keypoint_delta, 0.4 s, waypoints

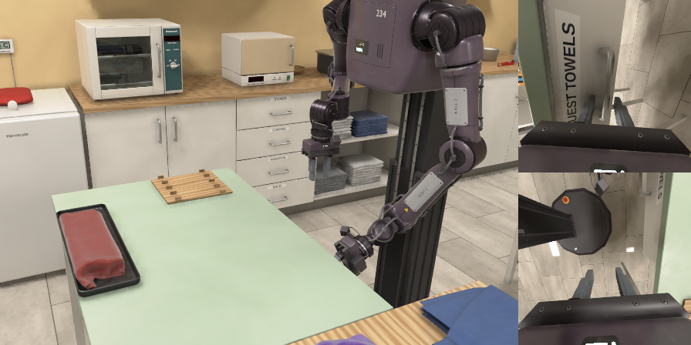R 203 599 1467, 0 100 0, -90 0 -44, 40. L 199 787 1179, -79 47 -40, 42 88 21, 34. Base. Camera 1482, 1 38 93, 100 -2 0

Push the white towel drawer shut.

R500500500500500500500500500 L576373532570560536540588521 B500500500
